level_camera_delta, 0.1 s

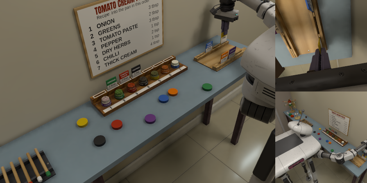R 417 577 1158, 4 100 -5, -61 7 79, 3. Base. Camera 1379, -5 63 77, 100 8 0

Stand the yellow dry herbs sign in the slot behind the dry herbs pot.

R497474499500500500502 B500500500
